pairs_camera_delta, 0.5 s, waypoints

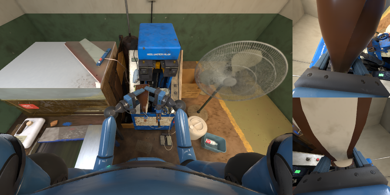R 3 -33 691, -84 -37 38, 0 -71 -70, 66. L -25 -18 677, 75 -46 47, 2 73 68, 66. Head 0 54. Camera 1645, 0 -58 -81

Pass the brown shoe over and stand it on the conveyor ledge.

R: position x=+0 y=+0 z=+0 rotation rx=+0.0 ry=-0.2 rz=+0.1 grip=+28 | L: position x=+0 y=+0 z=-2 rotation rx=+0.1 ry=+0.1 rz=-0.1 grip=-10 | head pan=+0.1 tilt=+0.0
